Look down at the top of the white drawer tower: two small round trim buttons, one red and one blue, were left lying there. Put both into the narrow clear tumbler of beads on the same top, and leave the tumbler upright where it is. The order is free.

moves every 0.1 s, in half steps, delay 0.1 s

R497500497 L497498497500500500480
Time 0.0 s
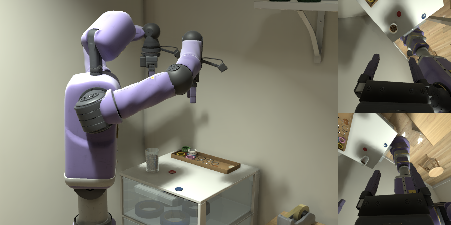C515 R514591623500600500507500400068e501564572 L481589683500600500507500400068e426552691

L499512496500496500500
L505534497500490500500
L513560497500482500500
L518578494500474500500
L522588493500470500500
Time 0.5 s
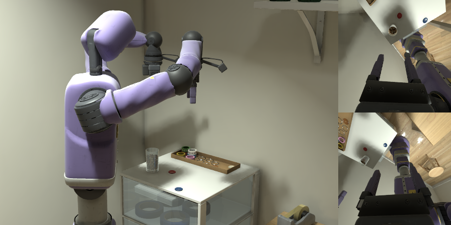C515 R514591623500600500507500400068e501564572 L484602683500600500520500402048e429554693

R497498495 L526592494500470498500
L528594494500470498500
L529594492500468498500
L527594492500468498500
L526594494500470498500e558536514
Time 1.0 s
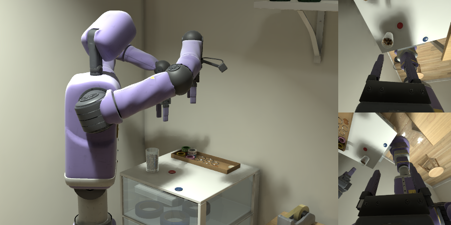C515 R514591623500600500507500400068e501564572 L492626682499600500545500411048e439559697

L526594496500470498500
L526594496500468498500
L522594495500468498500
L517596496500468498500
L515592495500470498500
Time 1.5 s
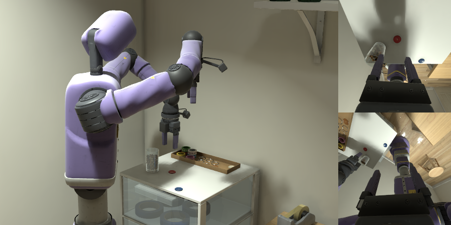C515 R514591623500600500507500400068e501564572 L499655681499600500571501430048e460571697

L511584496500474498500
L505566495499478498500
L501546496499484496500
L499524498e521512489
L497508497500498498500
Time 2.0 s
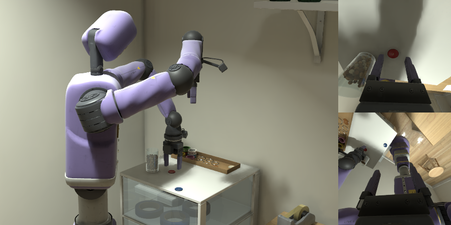C515 R514591623500600500507500400068e501564572 L501672681500600500582500443048e471578693

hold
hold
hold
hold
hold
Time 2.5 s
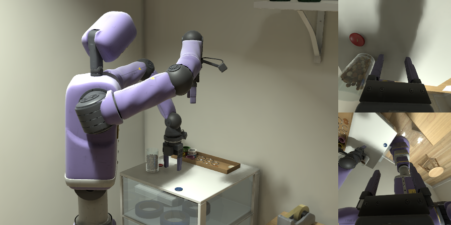C515 R514591623500600500507500400068e501564572 L501672681500600500582500443048e472578693

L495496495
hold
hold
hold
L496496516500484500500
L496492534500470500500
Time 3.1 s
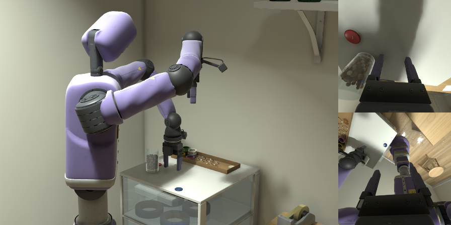C515 R514591623500600500507500400068e501564572 L501672681500600500582500443048e472577693

L490492549500464500500
L486494558500462500500
L476496560502462500500
L464500555502464500500
L454504538502464500500
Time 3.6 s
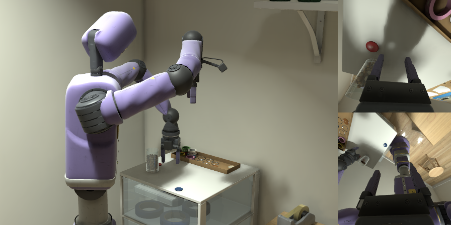C515 R514591623500600500507500400068e501564572 L498671695500600499596500473048e463579698

L450504521502464500500
L457504508502466500500
L469502499500470500500
L482500496500482500500
hold
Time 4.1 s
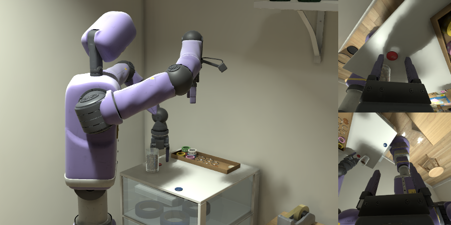C515 R514591623500600500507500400068e501564572 L487672701500600500600500507048e452581701

hold
hold
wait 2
L495494497
hold
hold
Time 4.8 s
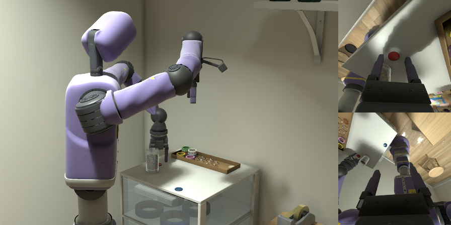C515 R514591623500600500507500400068e501564572 L487672701500600500600500508048e452581701

hold
L497498497
L497502495
L497506493
L497506493
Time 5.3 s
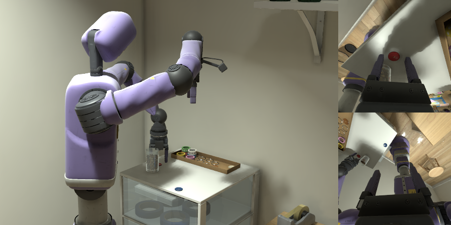C515 R514591623500600500507500400068e501564572 L487674700500600500600500508048e453581701

L497506493
L497506495
L497506497
L497504497
L497504497
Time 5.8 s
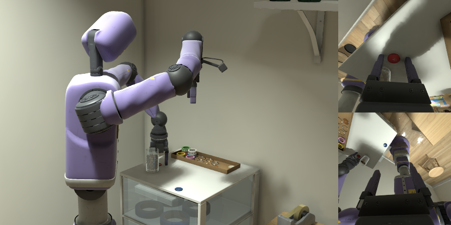C515 R514591623500600500507500400068e501564572 L487676700500600500600500508048e455582701

L497496497
hold
hold
hold
hold
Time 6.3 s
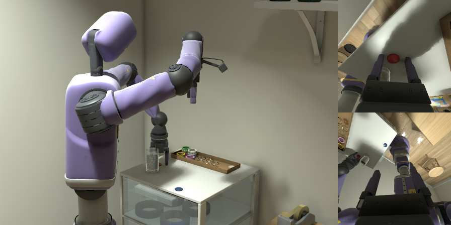C515 R515591623500600499507499400068e501564572 L488676700500600500600500508048e455582701

hold
L495498497500500500475
hold
hold
hold
hold
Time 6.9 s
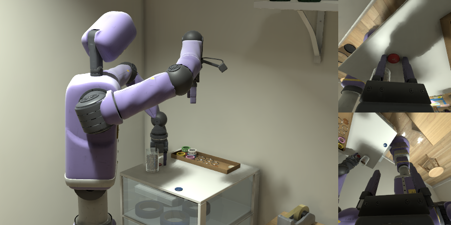C515 R514591623500600500507500400068e501564572 L488676700500600500600500508028e455582701

hold
L497496497500500500493
L496482499500504500504
L498460501502508500500
L500438500502512500500e473472502
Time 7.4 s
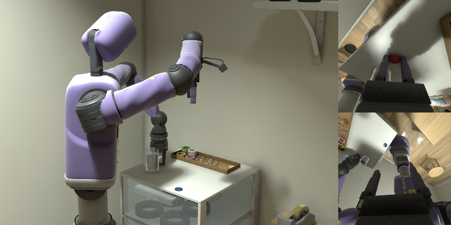C515 R514591623500600500507500400068e501564572 L487675700500600500600500506028e453582701

L499424498500518500500e482446496
L494416492500520500500e493430488
L491414486500518500500
L485426476500518502500
L480448464500516502500
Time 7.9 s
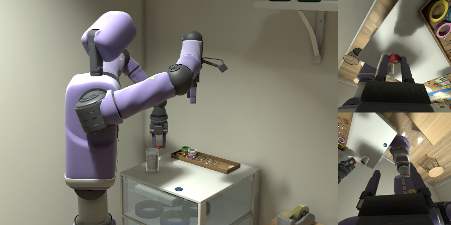C515 R515591623500600500507500400068e501564572 L487653699501600500599499490028e447563698

L478472456500514500500
L476498447500514500500
L477512449500514500500
L482514463500510500500
L489510477
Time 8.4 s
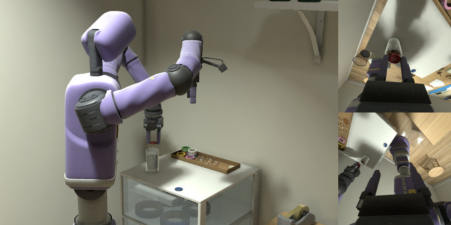C515 R514591623500600499507500400068e501564572 L482650688500600500597500478028e448558696

L495504488500502500500
L497500495
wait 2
L497498497
L497500497
L499504498
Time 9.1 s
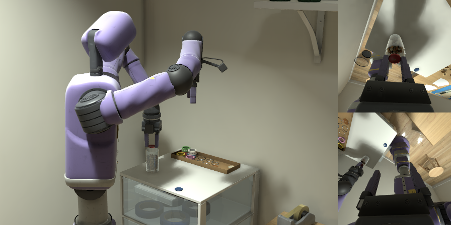C515 R514591623500600500507500400068e501564572 L481651685500600500597500475028e449559696

L499508498
L499508498
L499504498500500500514
L497502497500500500506
hold
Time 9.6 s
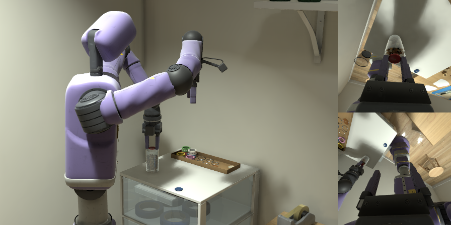C515 R514591623500600500507500400068e501564572 L481653685500600500597500475028e449561697

hold
hold
Le486516509
Le469534517
Le462542520
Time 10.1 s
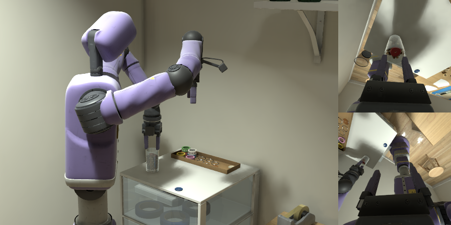C515 R514591623500600500507500400068e501564572 L481653685500600500597500475034e448562697

Le467544517
Le472542514
L499498498e473538512
Le477536509
Le484532507
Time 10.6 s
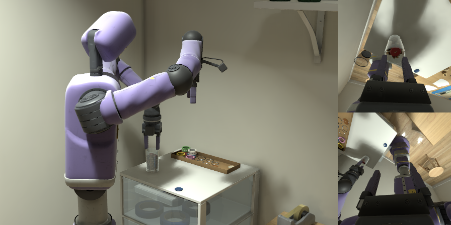C515 R514591623500600500507500400068e501564572 L481653685500600500597500475034e439572701

Le486528505
L502496490500500500514
L510488474
L522484452
L535486432
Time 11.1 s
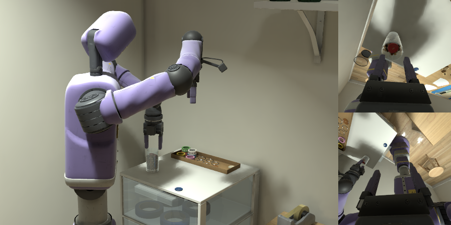C515 R514591623500600500507500400068e501564572 L483652682500600500597500475047e437578702

L541496423
L542508417
L543520416e573604468
L542530417e576588456
L541538421
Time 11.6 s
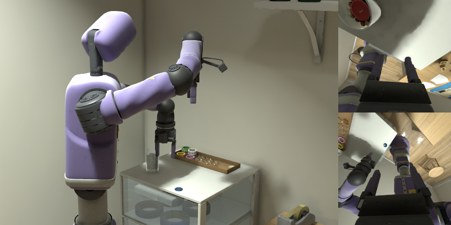C515 R514591623500600499507500400068e501564572 L495654661499600500597501476048e452603699

L536548424
L533554432
L526554442
L518550457
L510540474
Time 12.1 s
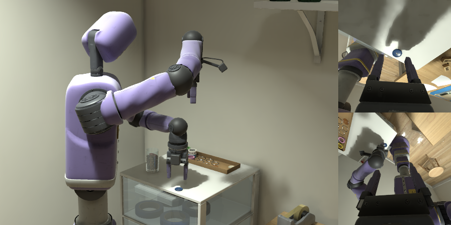C515 R514591623500600500507500400068e501564572 L505668643499600500597501475048e466620684

L503526488
hold
hold
hold
L499500498
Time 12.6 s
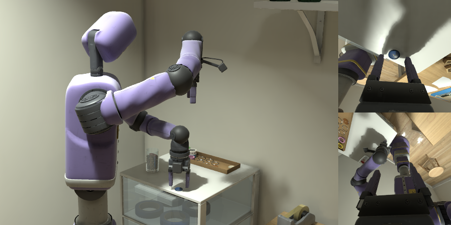C515 R514591623500600499507500400068e501564573 L506672640500600500597500475048e467623681

hold
hold
hold
hold
hold
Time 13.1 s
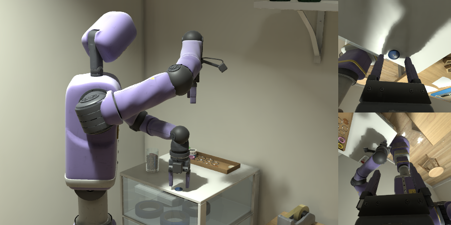C515 R514591623500600500507500400068e501564573 L506673640500600500597500475048e467623681

hold
hold
hold
hold
hold
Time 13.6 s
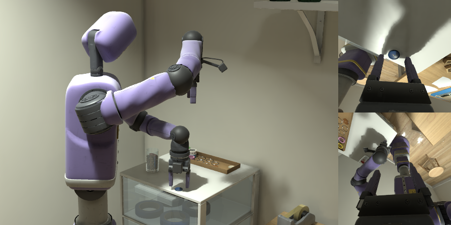C515 R514591623500600500507500400068e501564573 L506673640500600500597500475048e467623681

hold
hold
hold
hold
hold
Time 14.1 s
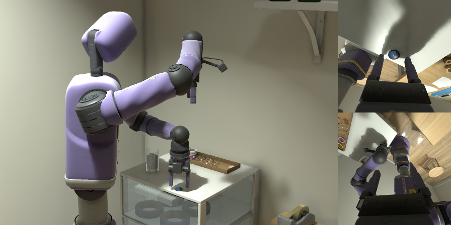C515 R514591623500600500507500400068e501564573 L506673640500600500597500475048e467623681

hold
hold
hold
hold
hold
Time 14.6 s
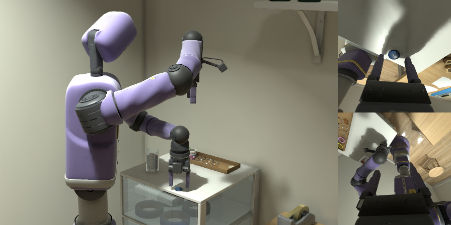C515 R514591623500600500507500400068e501564573 L506673640500600500597500475048e467623681

hold
hold
hold
hold
hold
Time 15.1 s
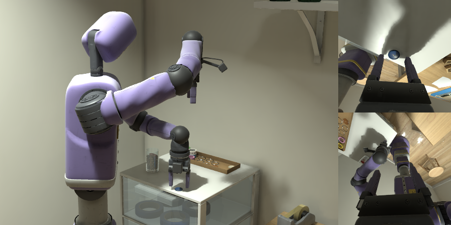C515 R514591623500600500507500400068e501564573 L506673640500600500597500475048e467623681

hold
hold
hold
hold
hold
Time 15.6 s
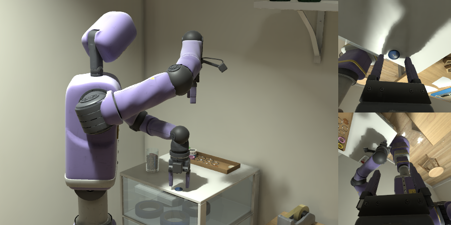C515 R514591623500600500507500400068e501564573 L506673640500600500597500475048e467623681

hold
hold
hold
hold
hold
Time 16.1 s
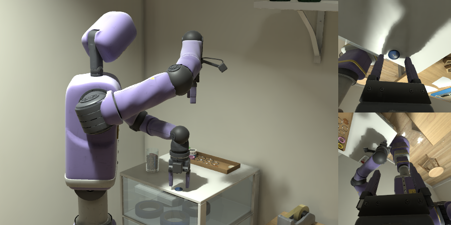C515 R514591623500600500507500400068e501564573 L506673640500600500597500475048e467623681

hold
hold
hold
hold
hold
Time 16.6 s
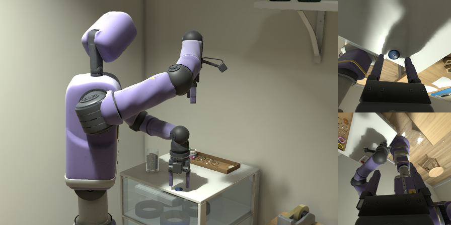C515 R514591623500600500507500400068e501564573 L506673640500600500597500475048e467623681

hold
hold
hold
hold
hold
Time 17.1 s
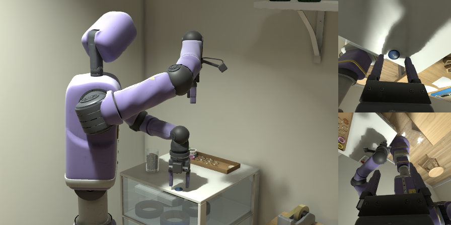C515 R514591623500600500507500400068e501564573 L506673640500600500597500475048e467623681

hold
hold
hold
hold
hold
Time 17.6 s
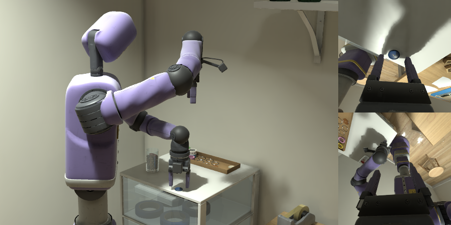C515 R514591623500600500507500400068e501564573 L506673640500600500597500475048e467623681

hold
hold
hold
hold
hold
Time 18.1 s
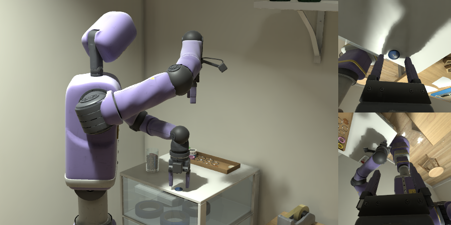C515 R514591623500600500507500400068e501564573 L506673640500600500597500475048e467623681

hold
hold
hold
hold
hold
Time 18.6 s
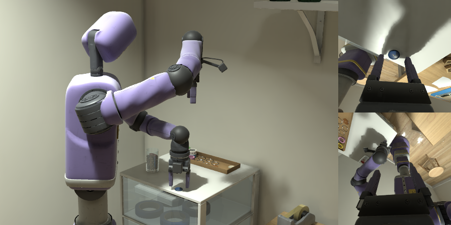C515 R514591623500600500507500400068e501564573 L506673640500600500597500475048e467623681

hold
hold
hold
hold
hold
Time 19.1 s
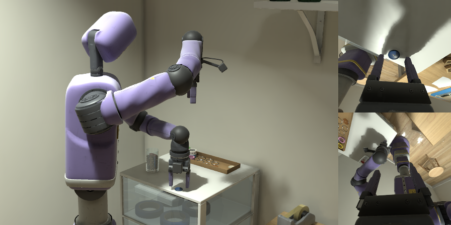C515 R514591623500600500507500400068e501564573 L506673640500600500597500475048e467623681

hold
hold
hold
hold
hold
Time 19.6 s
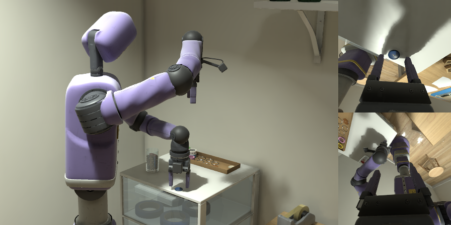C515 R514591623500600500507500400068e501564573 L506673640500600500597500475048e467623681

hold
hold
hold
hold
hold
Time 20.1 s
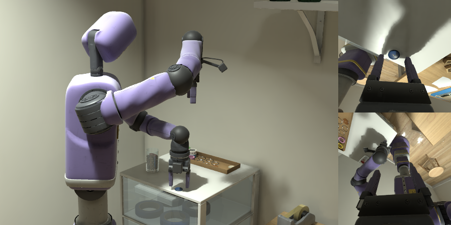C515 R514591623500600500507500400068e501564573 L506673640500600500597500475048e467623681

hold
hold
hold
hold
L496506499
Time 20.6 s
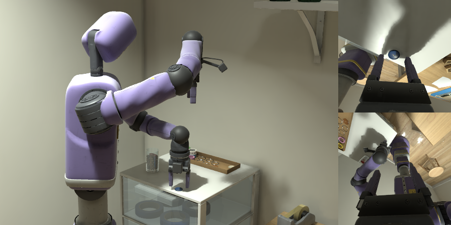C515 R514591623500600500507500400068e501564573 L506673640500600500597500475048e467623681

L496512499
L496512499
L497508497
L497504497
L497502497
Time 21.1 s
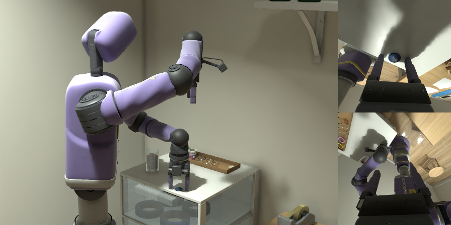C515 R514591623500600500507500400068e501564573 L506676640500600500597500475048e467624680

hold
hold
L498498500500500500475
hold
hold
